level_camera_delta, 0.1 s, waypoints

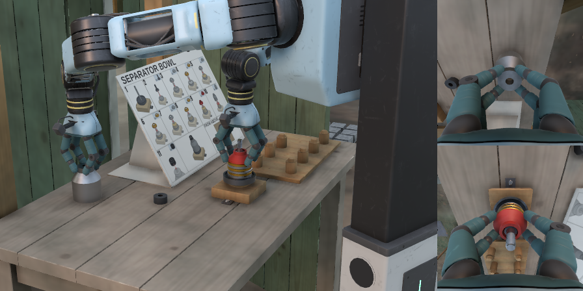R 51 556 1501, 0 100 0, -89 0 46, 41, tips 19 -28 130, 19 29 131, -19 29 131, -19 -28 131. L -311 571 1478, 1 100 0, -89 1 46, 15, tips 19 14 130, 19 -16 131, -19 -17 131, -19 15 130. Base. Camera 640, 0 33 94, 100 0 0

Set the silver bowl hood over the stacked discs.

R500500500500499500484t500507499i500488497m500487497r500512497 L500500500500500501485t499489496i500516493m500516493r500486494 B500499500
